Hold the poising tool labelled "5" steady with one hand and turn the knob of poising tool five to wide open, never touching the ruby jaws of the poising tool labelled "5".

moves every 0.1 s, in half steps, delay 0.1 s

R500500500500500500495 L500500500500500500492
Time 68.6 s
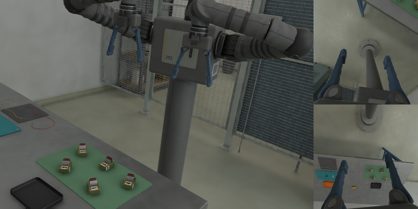C521 R475570538500600500592500460124e412524589 L540579510500600500408500540124e620531492

R499506491500510500500 L493504495504502507500
R499514478498524501485 L482512489512504516476
R498526457498546501500 L466522481522506534500
R497538435496568500480 L449532472532508551460
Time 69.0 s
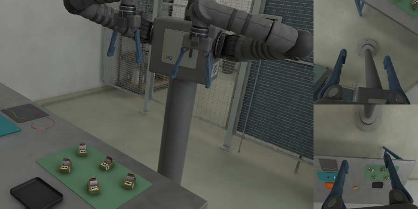C521 R474571536500600499589500454110e412525589 L538580509495600503409494541124e621533492

R497548419494586501500 L435542464536506567460
R496556410493598500489 L427546457540500576460
R498560404493602500500e523556443 L425548453538492582500
R497562403490604499490 L423546450535482584460
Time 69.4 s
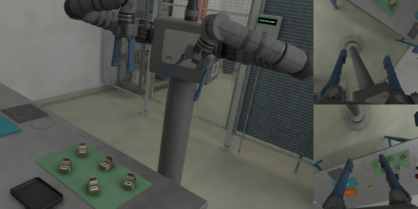C521 R474578524499600497558498419088e414530582 L528587504463590523419456539115e631549493

R496562401490606499500 L423546447531472581460
R497562403489606497489 L425546446527466579460
R495564404488606495500 L429548444521458573464
R495566404488606495490e535568452 L429550441518452568470
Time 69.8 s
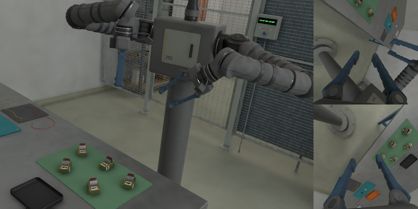C521 R473588508498600494504494400067e419539573 L516594496426561529442421519036e641568500

R495566404488606495500e538570453 L431552440516446560500
R496566405489606493500e542572453 L431554440515442554500
R497554423490586494500 L446542455511452542500e501554522
R498536453494554497500 L468526472506468527500e501514506
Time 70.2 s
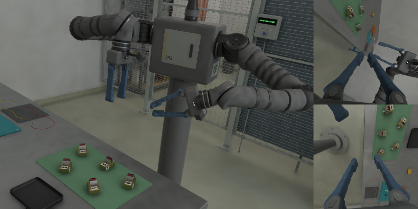C521 R473598493496600491449490415056e425549565 L505603487406532510467405499012e645582506

R499516478495526499500 Le503478494
Le504462486
Le500458484
R501502497498502501491 L496502498500496500487e498458485
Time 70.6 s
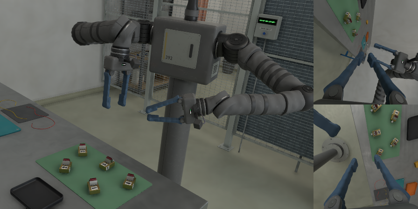C521 R472602489496599489435489425056e427554562 L502605485403524501476403494012e645583507

R500512484497518499500 L487512489500488504500e489464481
R500524468496536498500 L475522480503476510500
R499536454494552494500e524520482 L466528473505468516500
R498546441493568492500e533524477 L459534466505458516500e431438445
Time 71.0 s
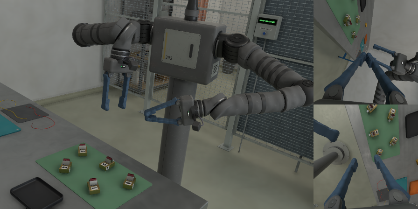C521 R472604486495599488427489433054e428555561 L499607483402521494479403491000e644577503

R496556429491582492500e540524473 L455546454506448515500e407462443
R497566419488594491500e548530468 L451558443504438507500
R496572412487602489500e554532466 L450568437504430500500
R496576412486604487500e557532467 L447572440504428491500
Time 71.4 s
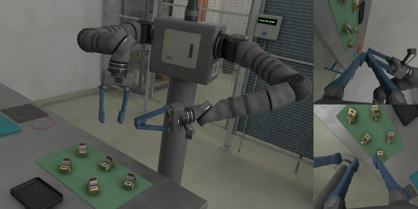C521 R472613475494599487404491472047e435559557 L491613476406513468491402484000e631570495

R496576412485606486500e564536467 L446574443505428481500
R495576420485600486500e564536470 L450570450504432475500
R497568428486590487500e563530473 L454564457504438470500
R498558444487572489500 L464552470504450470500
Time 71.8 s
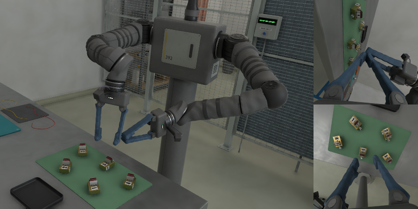C521 R471624461494598484404498528047e445564551 L483624467425521437490403479000e610577490

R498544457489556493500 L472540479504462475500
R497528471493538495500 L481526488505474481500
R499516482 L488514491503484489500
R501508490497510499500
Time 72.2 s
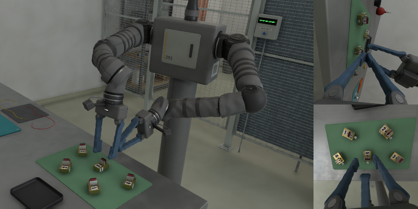C521 R471631455493598481417504555047e453567548 L479630463443531424482405474000e593583491

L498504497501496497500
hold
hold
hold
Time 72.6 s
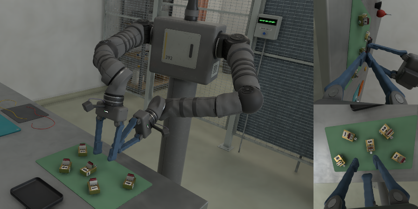C521 R471632454492598480418505558047e455568547 L478631463446532423481405474000e590584491

R493494495498502501500 L497496499
R483486491495504503500 L494490497
R470480480491506505500e493478500 L487486494
R460480475490508506500 L482488489
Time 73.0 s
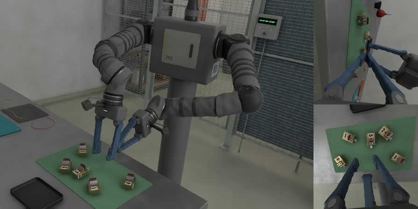C521 R470631453491597479419505559047e455568547 L478630463446532423481405473000e590584491

R455492470491508508500 L481498488
R459506473491508508500 L483508487
R469514479491506505500 L488512491
R480518486493504504500 L492512493
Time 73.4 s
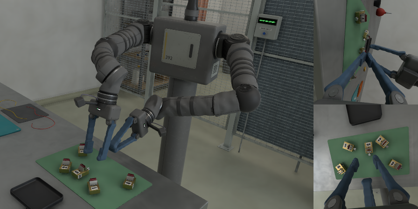C521 R463630449486596475421505562047e455565547 L475629461446532423481405473000e588583491

R488514491
L497506499
hold
R500502500
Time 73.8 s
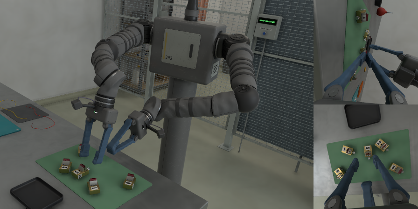C521 R461632447485595473422506563047e455566547 L474631460446532423481405473000e587584491

hold
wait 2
R490502494498502504497
R479506487496504505494
R471514482494506506500
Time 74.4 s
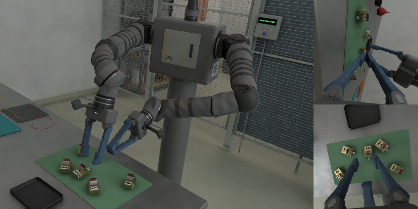C521 R460632447484595472423505563047e455567547 L474631460446532423481405473000e586584491

R471524482494506506500
R476534486
R482542489
R489542493497502502500e512514497
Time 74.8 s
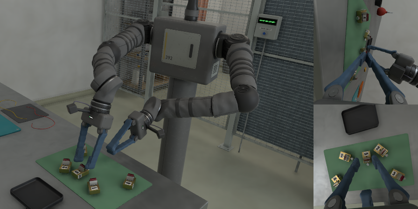C521 R456636444481594470424505565041e458568546 L474631460446532423481405473000e586584491

R495538496498500501497
R497528499498500501500
R497518499498500501495
R497512499
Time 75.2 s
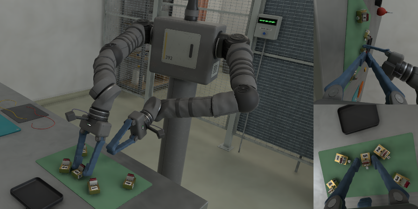C521 R455642444480593470424505565034e460570546 L474631460446532423481405473000e586584491

hold
R500504500
hold
R500502500500500500496
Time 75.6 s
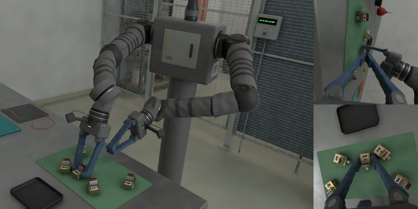C521 R455643444480593469424505565033e460571546 L474631460446532423481405473000e586584491

hold
R502502499500500500490
R502502499500500500490
R500502500500500500490
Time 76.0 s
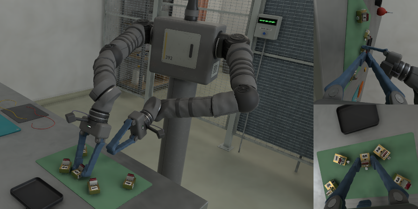C521 R455643444479593469424505565029e460571546 L474631460446532423481405473000e586584491

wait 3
R507502505 L501502502
R516502512501496497500 L501504506
R527502519501494497500 L502508511
R537502527500490500500 L504510514
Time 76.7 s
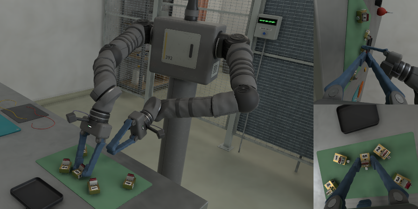C521 R455643444480593469424505565029e459571547 L474631460446532423481405473000e587584491

R542502533500490500500 L503510512500502500500
R547502538502488499500 L503508510
R543502535500490500500 L501504506
R539502531502490499500
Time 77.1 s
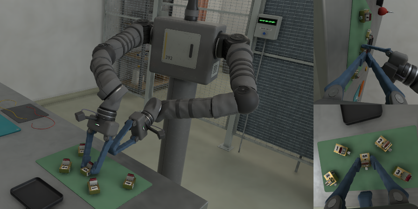C521 R462643449481593468421505561029e451572549 L475633462445533423481405474000e587585492

R530502524
R522500518501494497500
R515500510
hold
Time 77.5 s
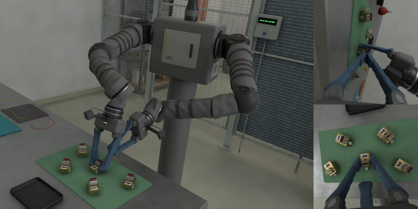C521 R467643453483593467418505557029e447572551 L475633463445532423481405474000e587585492

R504500502
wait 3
R501502502500500500510
hold
R501502502500500500511
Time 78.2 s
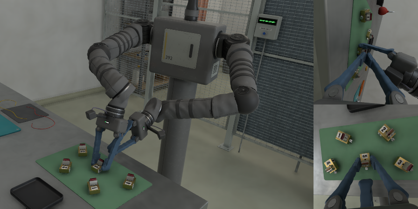C521 R468643454484593467417505556029e447572552 L475633463445532423481405474000e587585492

hold
hold
R497504499
R494504497502500499500 L497502499
R490502490503502498500 L490504499
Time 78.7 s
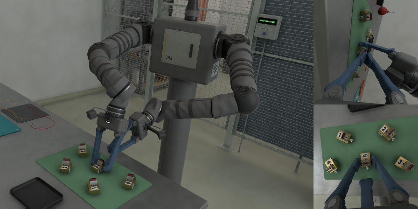C521 R468643454484593467417505556039e447572552 L475633463445532423481405474000e587585492

R486502483505502497500 L482506497
R482502476507504496500 L474510494
R485502478507502496494 L469512490
R487504482 L468516488
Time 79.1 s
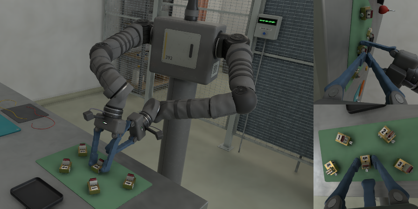C521 R467643452485594470418505557040e450572550 L472634462445532423481405474000e585586492

R493504488501500497489 L472516488
R496504493 L480516489
R498504497499500498483 L486514492
L492510493502498499500
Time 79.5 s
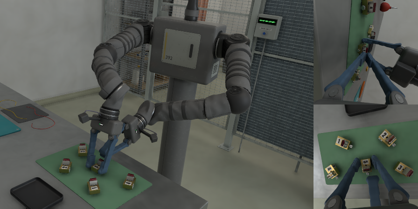C521 R465643450486595472419505558040e454571548 L468636461445532423481405474000e580587493

hold
hold
R501504497 L500502500500500500500
hold
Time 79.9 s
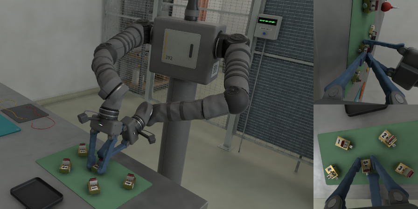C521 R465643450486595472419505558029e454571548 L467637460446533423481406473000e579587493

hold
hold
R502502499500500500490
hold
hold
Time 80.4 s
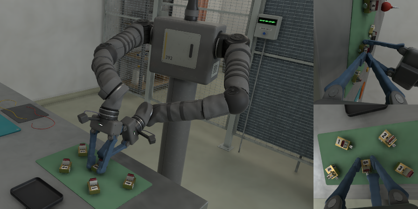C521 R465643450486595472419505558029e454571548 L467637460445533423481406473000e579587493

L501508497500502500500
L501516495500504500500
L507516489
L515510487
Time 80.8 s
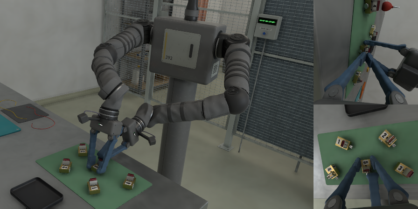C521 R465643450486595472419505558029e454571548 L467639460445533423481406473000e579587493

L522506483
L529506479
L533506474
L527508480
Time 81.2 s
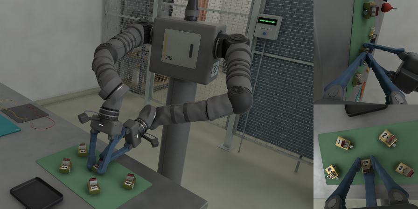C521 R465643450486595472419505558029e454571548 L470638457444532424481405474000e582586493

L521500484
L511494491
L482494513
L458496531
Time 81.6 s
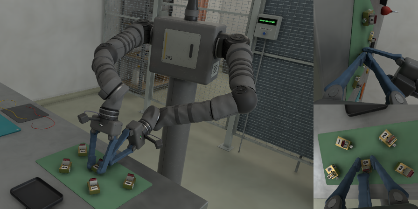C521 R465643450486595472419505558029e454571548 L473638455444533424481406473000e585585492

L456504532
L474512519
L498512501
L513508490
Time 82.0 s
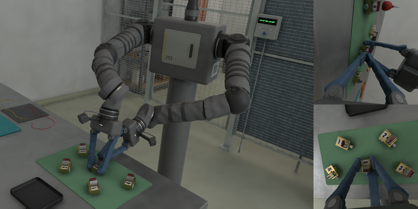C521 R465643450486595472419505558029e454571548 L467639459444533424481405474000e580587493

L523506484
L528508481
L533508477
L527508480
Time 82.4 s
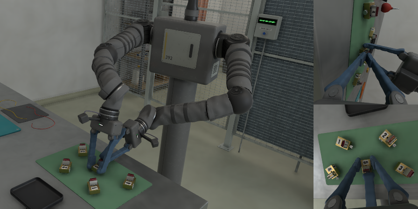C521 R465643450486595472419505558029e454571548 L470638457444532424481405474000e582587493

L522502485
L512496493
L482494513
L460496530
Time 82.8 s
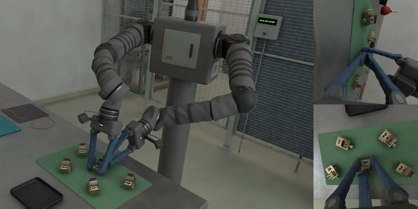C521 R465643450486595472419505558029e454571548 L472638455444533424481405474000e585585492

L456502532
L474510519
L498512501
L513508490
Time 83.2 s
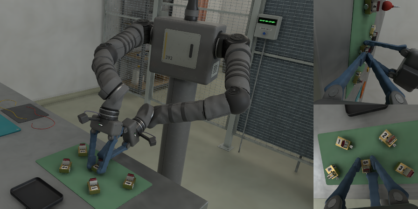C521 R465643450486595472419505558029e454571548 L467639459444533424481406474000e580587493

L523506484
L528508481
L531508478
L528508481
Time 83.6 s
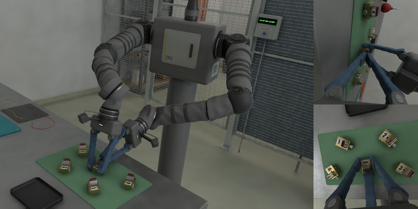C521 R465643450486595472419505558029e454571548 L470638457444532424481405474000e582587493

L522502485
L512496493
L482494513
L458496531
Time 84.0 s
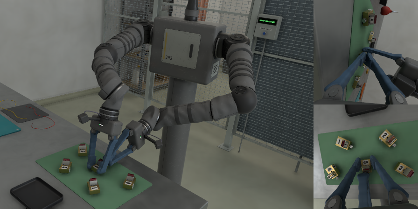C521 R465643450486595472419505558029e454571548 L472638455444533424481405474000e585585492

L456502532
L474512519
L498512501
L513508490
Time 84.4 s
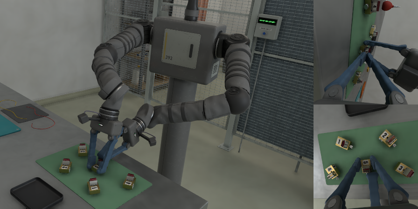C521 R465643450486595472419505558029e454571548 L467639459444533424481405474000e580587493

L523508484
L528508481
L531508478
L528508481
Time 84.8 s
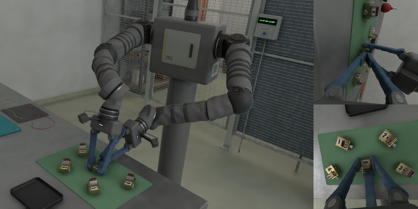C521 R465643450486595472419505558029e454571548 L470638457444532424481405474000e582587493

L523502484
L512496493
L483494514
L458496531
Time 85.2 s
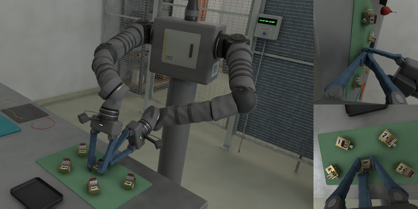C521 R465643450486595472419505558029e454571548 L472638455444533424481405474000e585586492

L456502532
L475510517
L498512501
L513508490
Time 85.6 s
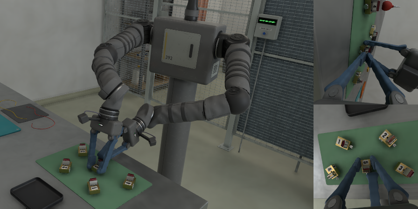C521 R465643450486595472419505558029e454571548 L467638459444533424481406474000e580587493

L522508485
L528508481
L533508477
L531508478
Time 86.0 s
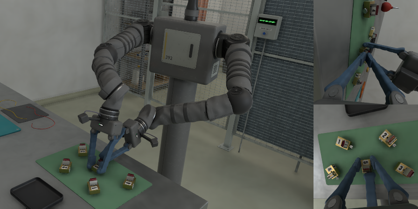C521 R465643450486595472419505558029e454571548 L469638458444532424481405474000e582587493

L526504481
L519496485
L511496491
hold
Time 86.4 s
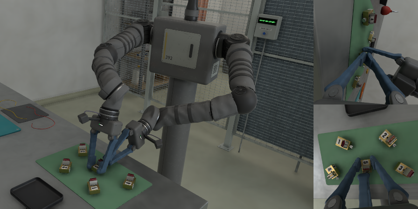C521 R465643450486595472419505558029e454571548 L473638455444533424481405474000e585586492

hold
hold
hold
R500502500500500500510 L501492502
R500502500500500500515 L505482504
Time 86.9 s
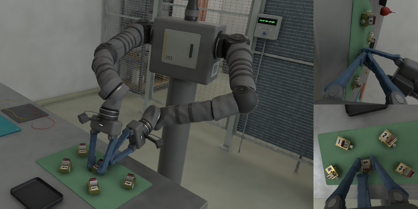C521 R465643450486595472419505558029e454571548 L473638455444533424481406474000e586585492

L510466513
R497500499500500500515 L516452521
R496500500 L524436534e526470489
R494496501 L530424545500500500512
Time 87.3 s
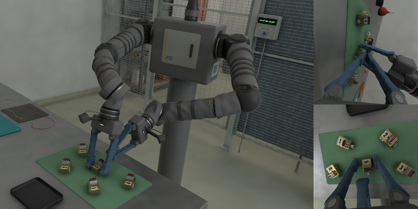C521 R466643449487595472419505558047e455571548 L475632457444533424481406474000e588583491

R496484500 L537420552
R497466499498500501504 L540422558500500500535
R501444502 L542426557
R502426503500500500514 L540432553500500500540
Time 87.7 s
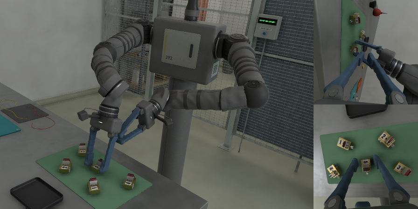C521 R465640450486595472419505558052e453570548 L481620465444533424481406473023e593579489

R503412512 L533440546498500501520
R503406521500500500519 L529452539500498500516
R504410535 L522464531
R505420541500500500508 L517472525500498500503
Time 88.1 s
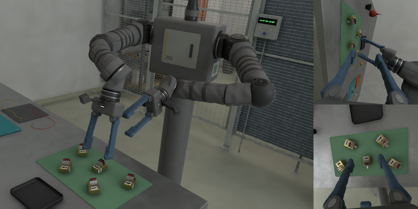C521 R465626452486595472419505558085e449563549 L486611473444533424481406473066e598576489

R504440539 L512482516
R505458532 L508488509
R502476520
hold
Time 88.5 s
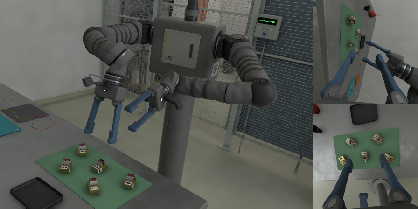C521 R466617457486595471419505558089e442556552 L488608475444533424481406473069e599576489

hold
hold
hold
hold
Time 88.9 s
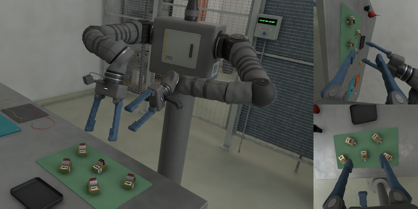C521 R466616458486595472419505558089e441555553 L488607475444533424481406473069e599576489

hold
hold
hold
hold
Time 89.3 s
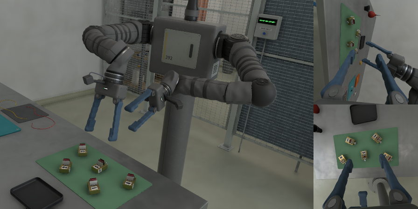C521 R466616458486595472419505558089e441555553 L488608475444533424481406473069e599576489

hold
hold
hold
hold
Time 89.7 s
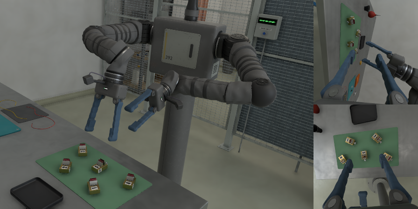C521 R466616458486595472419505558089e441555553 L488608475444533424481406473069e599576489

done
